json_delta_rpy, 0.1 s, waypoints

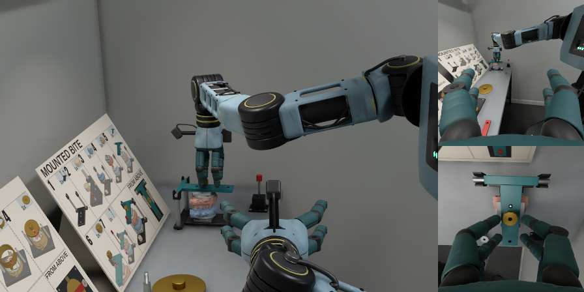R 359 -628 118, 0 0 -100, -41 -91 0, 32, tips 19 -24 131, 19 24 131, -19 24 131, -19 -23 131. L 450 41 299, -34 -94 -7, -94 34 0, 112, tips 19 66 131, 19 -66 131, -19 -66 131, -19 66 131. Base. Camera 754 843 679, -26 -92 -30, -96 28 -3

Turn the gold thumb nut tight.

{"right": {"position": {"x": -1.6, "y": -11.1, "z": -0.5}, "rotation": {"roll": -0.5, "pitch": -0.1, "yaw": 36.0}, "thumb": {"thumb_x": 0.0, "thumb_y": -0.7, "thumb_z": -0.1}, "index": {"index_x": 0.0, "index_y": 0.4, "index_z": 0.4}, "middle": {"middle_x": 0.0, "middle_y": 0.1, "middle_z": -0.1}, "ring": {"ring_x": 0.0, "ring_y": 0.3, "ring_z": -0.1}}, "left": {"position": {"x": 0.0, "y": 0.0, "z": -0.2}, "rotation": {"roll": 0.0, "pitch": -0.1, "yaw": 0.0}}, "base": {"forward": 0.2, "left": -0.3, "turn_left": 0.0}}
